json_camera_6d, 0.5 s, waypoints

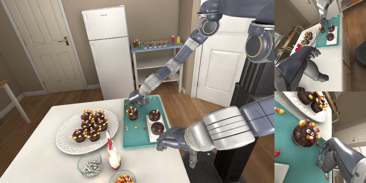R -1 93 935, 16 65 75, -97 -3 23, 0, tips 18 34 106, 19 55 108, 7 43 69, -10 41 61, -21 40 55. L 133 198 478, 10 85 52, 61 36 -70, 83, tips 15 2 124, 21 -96 125, 4 -96 126, -13 -96 121, -27 -95 107. Base. Camera 575, -10 -85 -52
{"right": {"position": [-0.001, 0.093, 0.935], "rotation": [-0.170, 0.762, -0.625, -0.973, -0.029, 0.229], "gripper": 0.000, "thumb": [0.018, 0.034, 0.106], "index": [0.019, 0.055, 0.108], "middle": [0.007, 0.043, 0.069], "ring": [-0.010, 0.041, 0.061], "little": [-0.021, 0.040, 0.055]}, "left": {"position": [0.133, 0.198, 0.478], "rotation": [0.784, -0.390, 0.483, 0.613, 0.360, -0.704], "gripper": 0.083, "thumb": [0.015, 0.002, 0.124], "index": [0.021, -0.096, 0.125], "middle": [0.004, -0.096, 0.126], "ring": [-0.013, -0.096, 0.121], "little": [-0.027, -0.095, 0.107]}, "base": [0.000, 0.000, 0.000]}

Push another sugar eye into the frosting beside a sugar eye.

{"right": {"position": [0.007, 0.070, 0.900], "rotation": [-0.170, 0.763, -0.624, -0.973, -0.028, 0.229], "gripper": 0.000, "thumb": [0.018, 0.037, 0.105], "index": [0.019, 0.052, 0.107], "middle": [0.007, 0.043, 0.068], "ring": [-0.010, 0.041, 0.061], "little": [-0.021, 0.040, 0.055]}, "left": {"position": [0.133, 0.197, 0.478], "rotation": [0.784, -0.390, 0.483, 0.613, 0.360, -0.703], "gripper": 0.082, "thumb": [0.015, 0.001, 0.124], "index": [0.021, -0.097, 0.125], "middle": [0.004, -0.096, 0.125], "ring": [-0.013, -0.096, 0.121], "little": [-0.028, -0.097, 0.107]}, "base": [0.000, 0.000, 0.000]}
